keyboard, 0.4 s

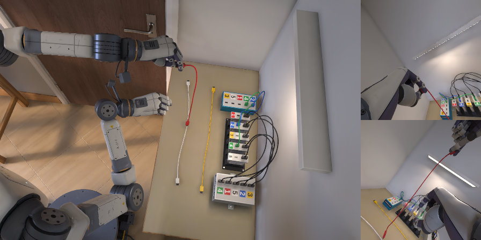R -23 922 461, 58 80 15, 78 -59 18, 17, tips 15 24 124, 15 69 125, 6 43 74, -10 40 66, -21 39 60. L 24 702 488, 54 84 4, -80 53 -26, 0, tips 5 -48 120, 23 -48 123, 7 -45 62, -10 -43 56, -22 -42 51. Base. Camera 2000, 4 91 40, 100 -4 0

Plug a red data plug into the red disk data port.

R> d20 f50 w13 k19 q9 L> d7 f1 w13 i10 e5
